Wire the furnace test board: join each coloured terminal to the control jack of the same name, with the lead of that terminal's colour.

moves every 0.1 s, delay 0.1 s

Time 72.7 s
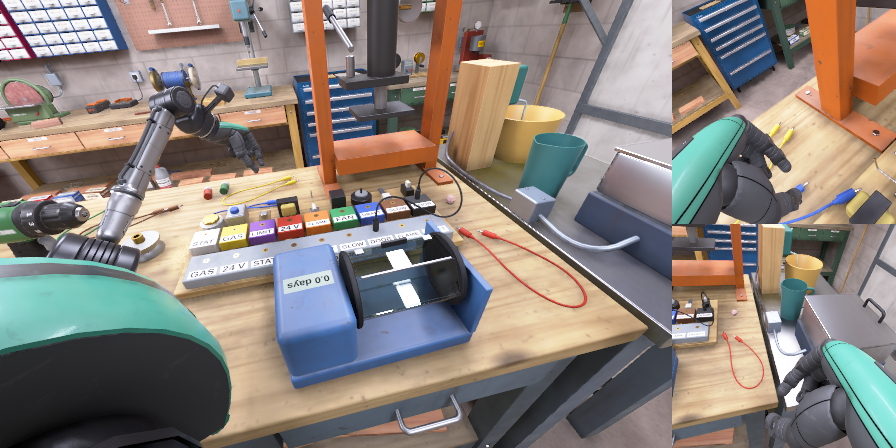C537 R609529277455588517535500594010t515529624i515565625m506544574r490540566l479539560e611520168 L442569412540591498490502400011t515472624i515435625m506456574r490460566l479461560e413561313 E538531

L475518514499491484500
L479522512499490484500
L485527508499490485500
L489529505500491487500t500499500
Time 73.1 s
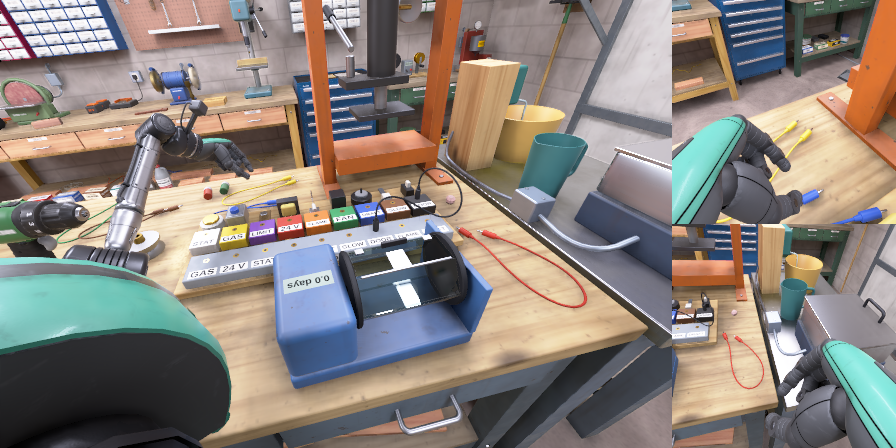C537 R609529277455588517535500594010t515529624i515565625m506544574r490540566l479539560e611520168 L433578417561579503505500400012t515472624i515435625m506456574r490460566l479461560e415567312 E538531

L493525503501493490500
L496517502501496493500
L498508501500498496500
hold
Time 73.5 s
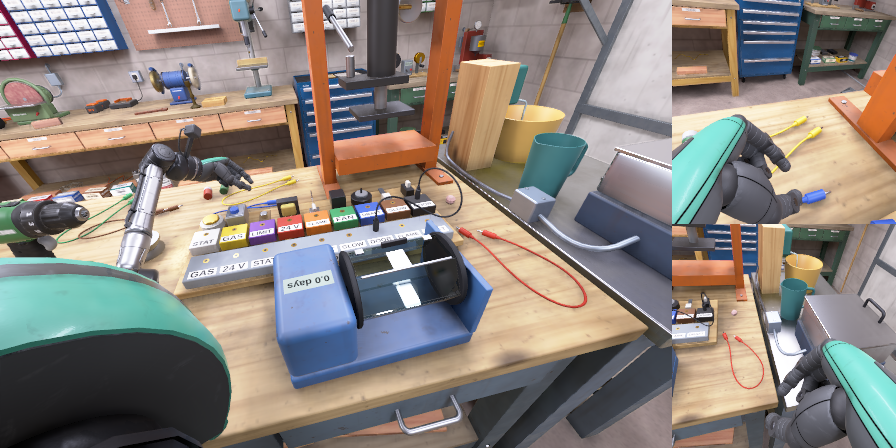C537 R609529277455588517535500594010t515529624i515565625m506544574r490540566l479539560e611520168 L432586418569572508512500401011t515471624i515435625m506456574r490460566l479461560e417572310 E538531

hold
L501501500
L506507500501500501500
L513514501
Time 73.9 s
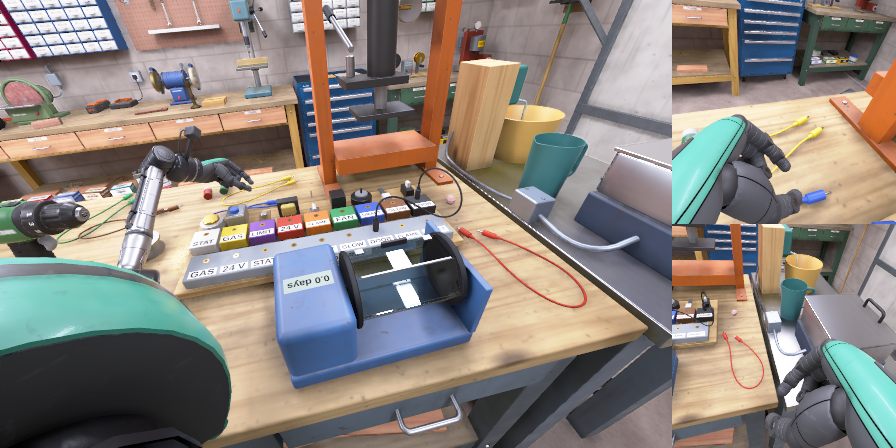C537 R609529277455588517535500594010t515529624i515565625m506544574r490540566l479539560e611520168 L433587418569572509512500401011t515471624i515435625m506456574r490460566l479461560e418573310 E538531

L519520502502499500500
L522523502
L518524501502500500500
L512520501
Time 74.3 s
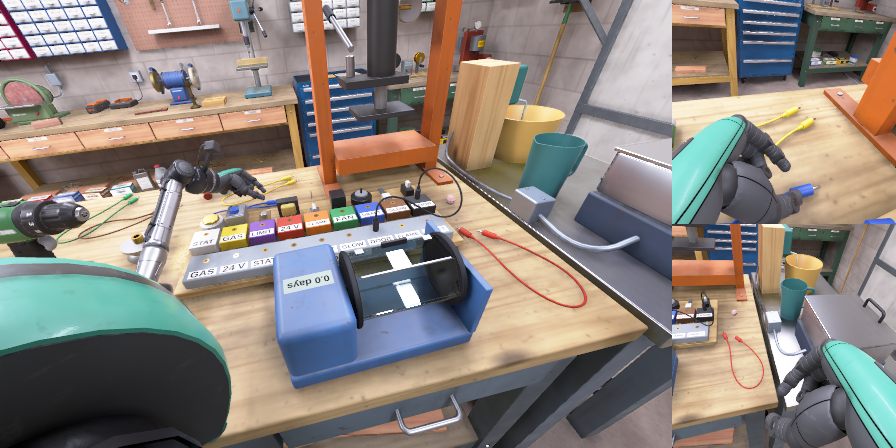C537 R609529277455588517535500594010t515529624i515565625m506544574r490540566l479539560e611520168 L441597419569572511513503401011t515471624i515435625m506456574r490460566l479461560e421579308 E538531

L506515501
L503511500
L501508500
L500507500
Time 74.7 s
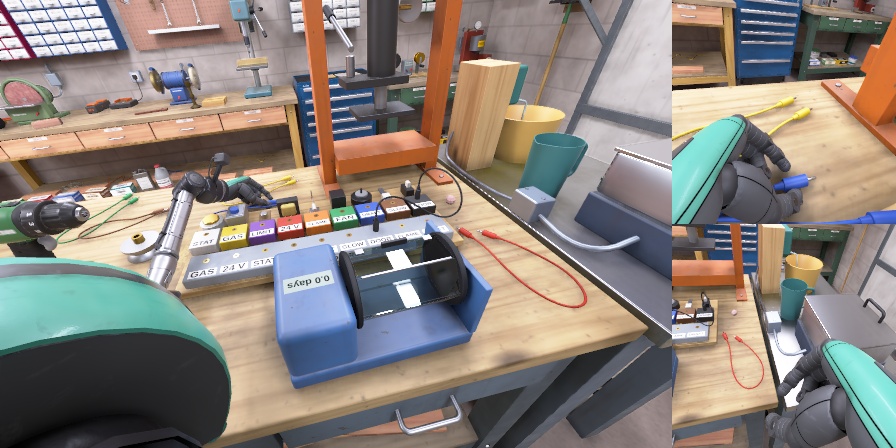C537 R609529277455588517535500594010t515529624i515565625m506544574r490540566l479539560e611520168 L443601419569572511512504401010t516471624i515435625m506456574r490460566l479461560e423581307 E538531

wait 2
Lt496501500
hold
Lt496499500i500502500
Lt497497500i500504500
Li500505500
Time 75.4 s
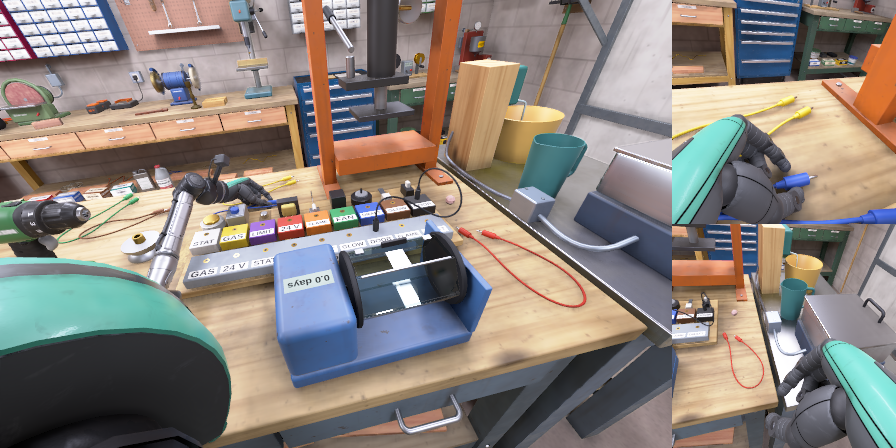C537 R609529277455588517535500594010t515529624i515565625m506544574r490540566l479539560e611520169 L442602419569571511513504401009t518470624i515436626m506456574r490460566l479461560e423581308 E538531

Lt497497500i500506500
Lt497496500i501506500
Li501507500
Lt497495500i501507500
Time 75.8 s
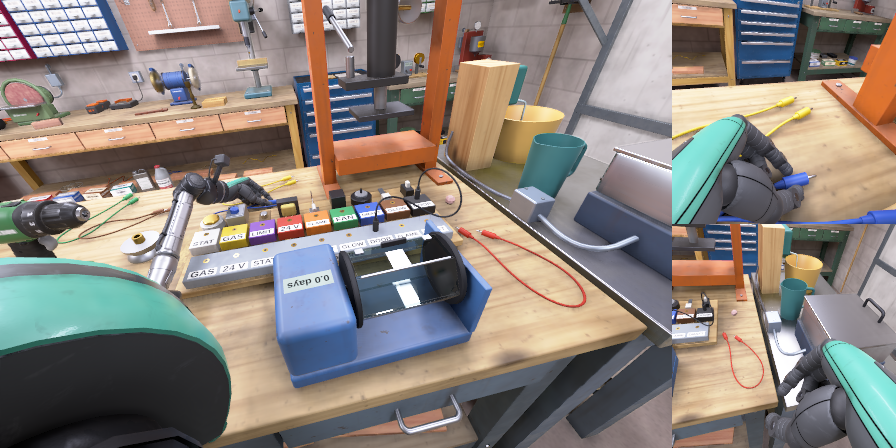C537 R609529277455587517535500594010t515529624i515565625m506544574r490540566l479539560e611520168 L442602420569571512513504401004t518468625i516442626m506456574r490460566l479461560e423581308 E538531

Lt497498500i500504499
Lt498494498i501507497m500500499r500500499l500500499
Lt498490496i502511495m500500497r500500497l500500497
Lt498488496i502511495l501500497
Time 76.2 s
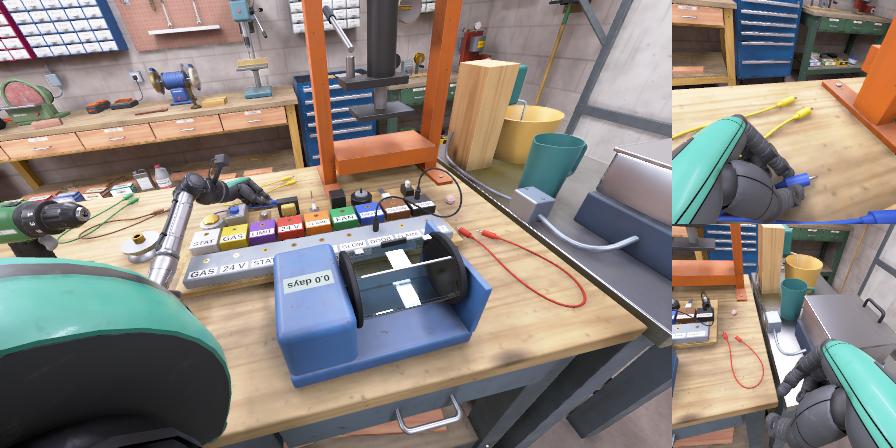C537 R609529277455588517535500594010t515529624i515565625m506544574r490540566l479539560e611520168 L442602420569571512513504401002t518468625i516445627m506456573r490460565l479461558e423581308 E538531

Lm500500497r500500497
Lm500500497r500500497l501499497
Lm500500497
Lm500500497r500500497l500500498
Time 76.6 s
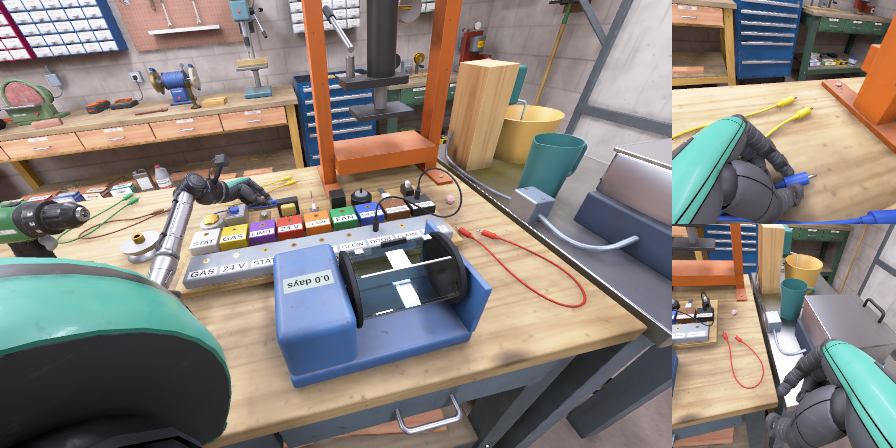C537 R609529277455588517535500594010t515529624i515565625m506544574r490540566l479539560e611520168 L443602420569571512513504401002t518467624i516444626m506456569r490460561l479460555e423581308 E538531

L501504500m500500497r500500497l500500498
L501499500
L501493500m500500497r500499498l500499498
L500487500t498491497i501510496m500500497
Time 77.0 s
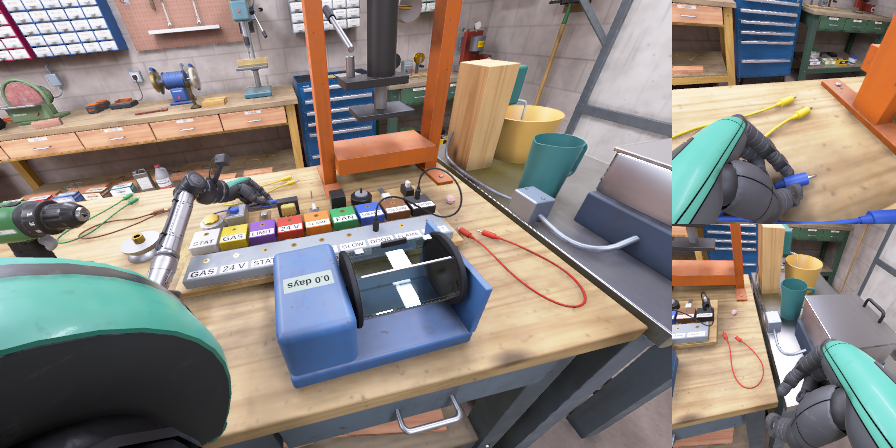C537 R609529277455588517535500594010t515529624i515565625m506544574r490540566l479539560e611520168 L443601419569572511512503401002t517467624i516444626m507456566r490460558l479460552e423581307 E538531

L500483499t499494499i501506498m500499498l500499499
L500484499t500495499i501505499m500499500r499498500l500499500
L500486499m500500502r499499501l500500501
L500491500t501494498i501505498l500500502
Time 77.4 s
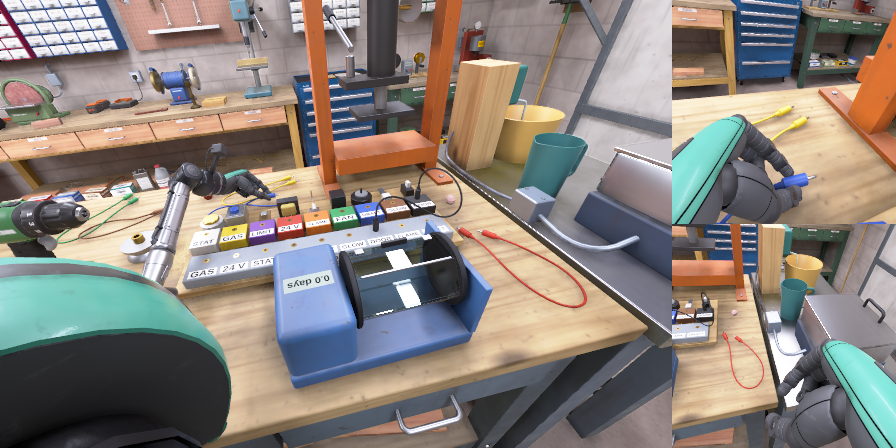C537 R609529277455588517535500594010t515529624i515565625m506544574r490540566l479539560e611520168 L443594419569572511513503401003t516467625i516443626m507455565r490458558l478459552e422579308 E538531

Lr500500501
hold
hold
L502493498500503503500
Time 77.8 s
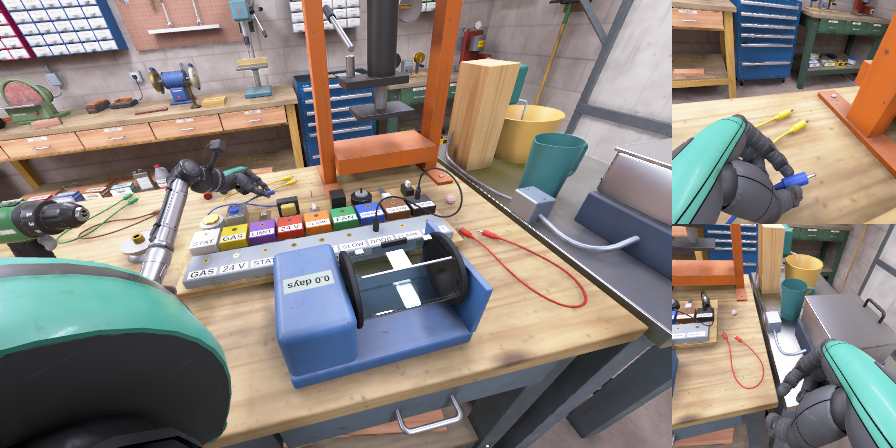C537 R609529277455588517535500594010t515529624i515565625m506544574r490540566l479539560e611520168 L443594419569572511513503401003t517467624i516443625m507456566r490458559l478459553e421579308 E538531

L504485496499506506500
L507476494499510508500t501493498m500500501
L509471492500513510500
L510470490500515512500t501494499
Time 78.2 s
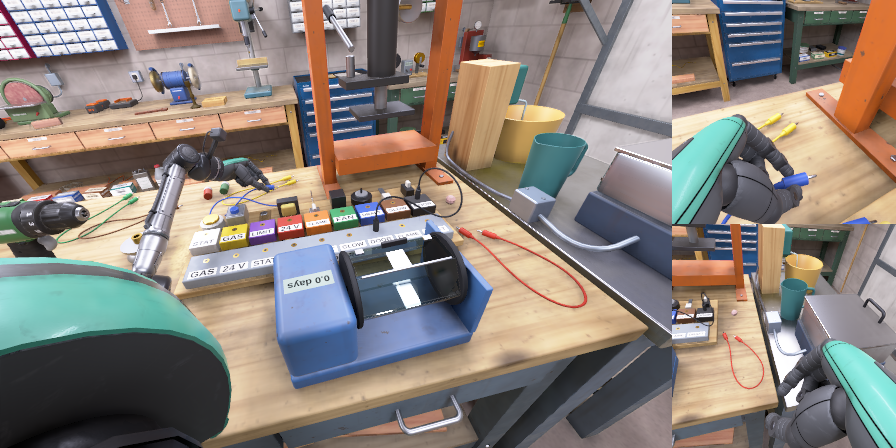C537 R609529277455588517535500594010t515529624i515565625m506544574r490540566l479539560e611520168 L445585417561579502499503400003t517467624i516443626m507456567r490458559l478459553e419573311 E538531

L511471489500515512500t501493498i501506498
L512473488501514512500t501492498i501508498m500500499l501500499
L513475486502514511500t501491497i501509497m500500498r500500499
L515478484502515511500t501493498i501508498
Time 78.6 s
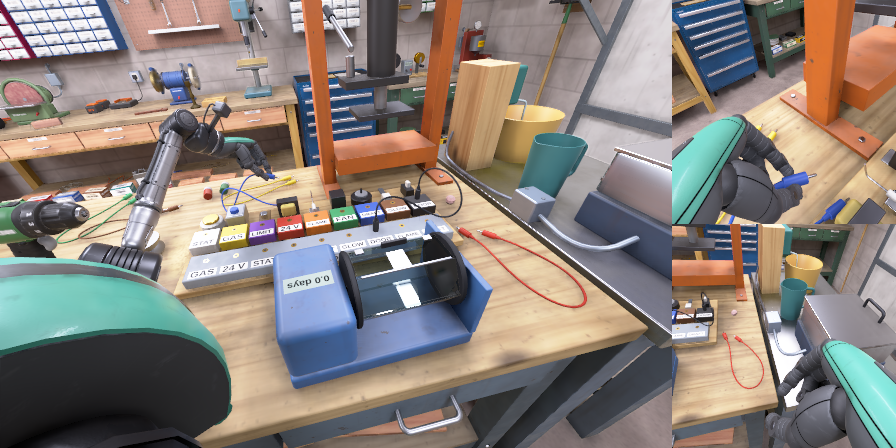C537 R609529277455588517535500594010t515529624i515565625m506544574r490540566l479539560e611520168 L450573411545589491476503403002t517467624i516443626m507456566r490458559l479459553e417564315 E538531

L516481483503515511500t501491497i501509497m500500498r500499498l500499499
L518483481504515511500t501490497l500499499
L519484479504515511500t501489497i502511496m500499498
L520486478504515511500r500500499l500500499
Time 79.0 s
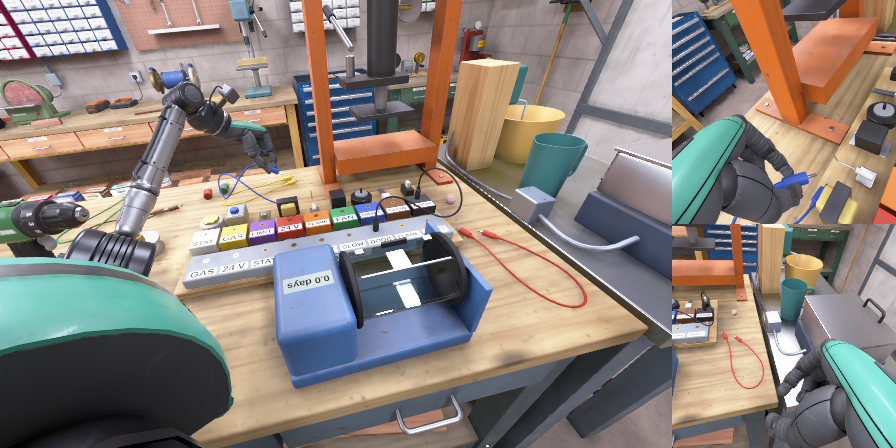C537 R609529277455588517535500594010t515529624i515565625m506544574r490540566l479539560e611520168 L457566403527596488455502411002t517466624i516444626m507455564r490457557l478458552e416560316 E538531

L520489476505515510500
L521491475506514509500e494497497
L522492474506515509500
L522492474507515509500
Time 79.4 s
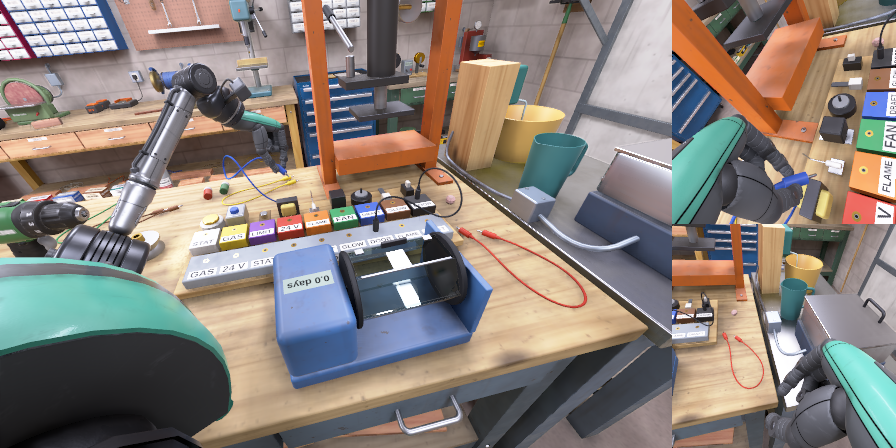C537 R609529277455588517535500594010t515529624i515565625m506544574r490540566l479539560e611520168 L465561393510599493436501423002t518467624i516444626m507455563r490457556l478458551e414559315 E538531

L522493474507515508500
L522493474507514508500
L522493474508515508500
L522493476509515507500
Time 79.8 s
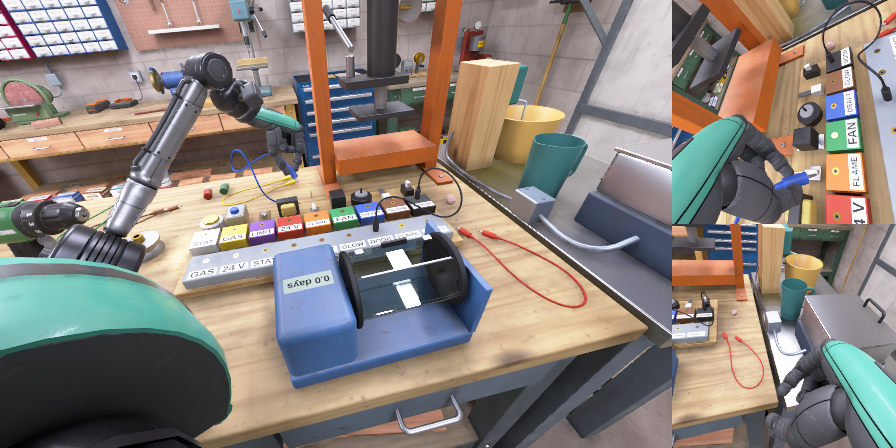C537 R609529277455588517535500594010t515529624i515565625m506544574r490540566l479539560e611520168 L474558382497600504421500439002t518467624i516444626m507455563r490457556l478458551e413559315 E538531

L522493479509515506500t501492498i501507498
L522494483509515506500t500495499i500504499m500501501l501500501
L522494487509514505500m500501502r500500502l501501502
L522495492510514504500m500501503
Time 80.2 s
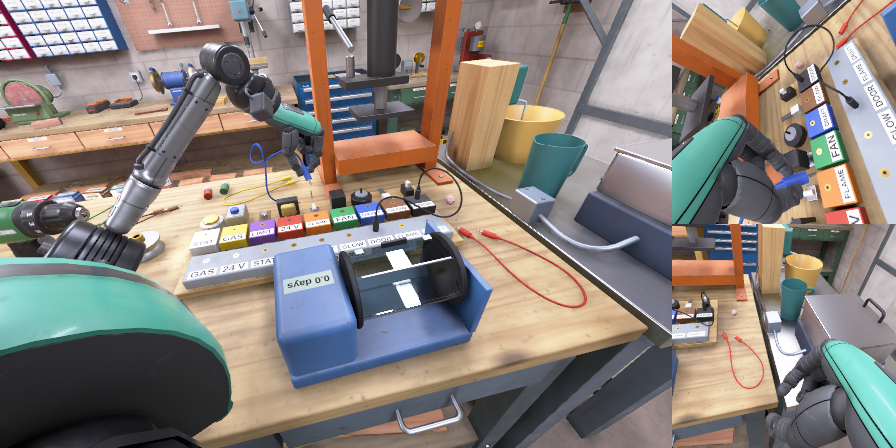C537 R609529277455588517535500594010t515529624i515565625m506544574r490540566l479539560e611520168 L484555375490597520409499458003t518467624i516443626m507455564r490458557l479459552e414557316 E538531

L522495496510515504500i501506498r500501502
L523496500510515504500
L524496505511515503500l500500501
L524497510511515502500t501493498i501507498
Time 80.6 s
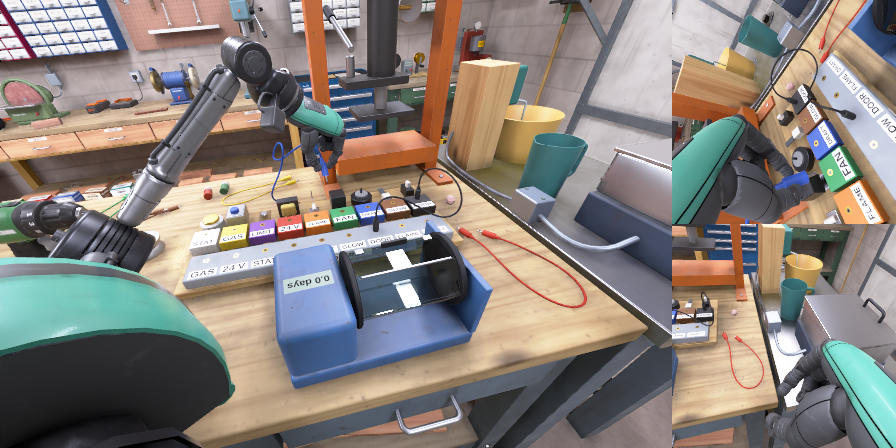C537 R609529277455588517535500594010t515529624i515565625m506544574r490540566l479539560e611520168 L493553375490593535403498476002t518467625i516443626m507456566r490458559l479459553e416556318 E538531

L524498514511515501500t501492497i501508497m500500499r500499499l500500499
L523499516511514501500t501490497i502509497m500500498r500499498l500499498
L522500516511514500500t500490497i502510497m500499498
L520502515511514500500t500489496i502511496m500499498r500499498
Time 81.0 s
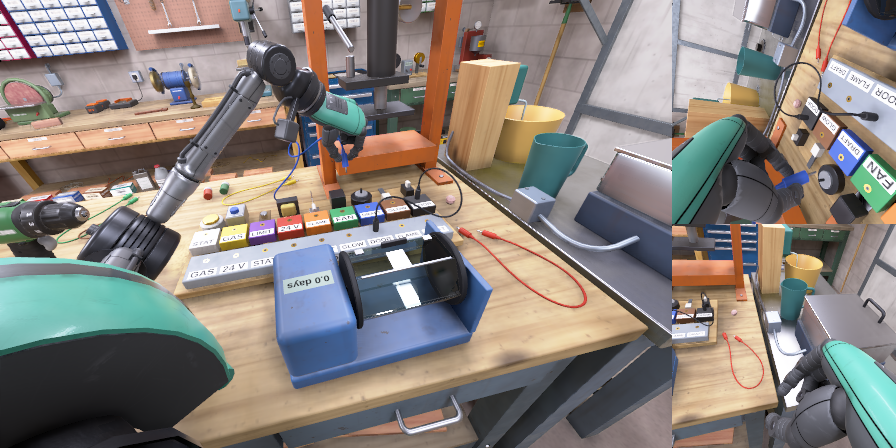C537 R609529277455588517535500594010t515529624i515565625m506544574r490540566l479539560e611520168 L505552383498585553400498501002t519466624i516443626m507455564r490458557l478458552e425558322 E538531

L518505513511514499500
L516508510511514498500t500491497i501510496l500500499
L513511508510513498500t499494498i500506498
L509516504510513498500t499495499i500504499m500501501r500501501l501500501
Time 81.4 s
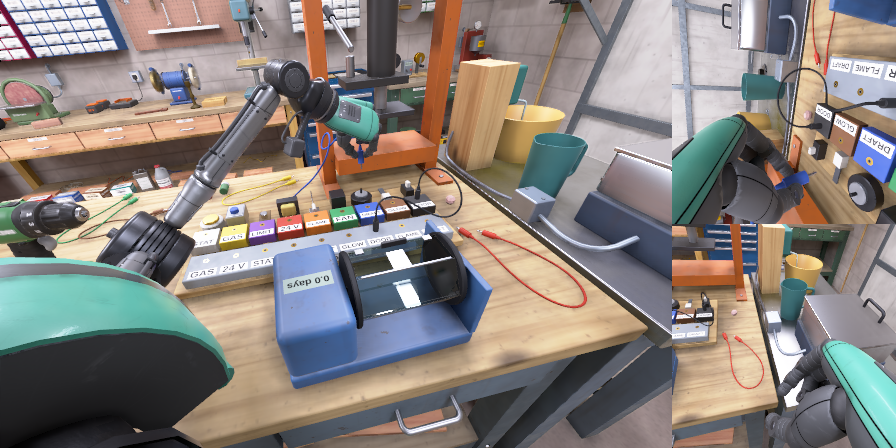C537 R609529277455588517535500594010t515529624i515565625m506544574r490540566l479539560e611520168 L512556388512575565402497521003t519467624i516444625m507455563r490457556l478458551e428562322 E538531

L506522501510512498500m500501502r500501502l501501502
L504526498509511497500m500501502l501501502
L502528497507510497500i501506498m500500502r500500502
L501528498504507499500
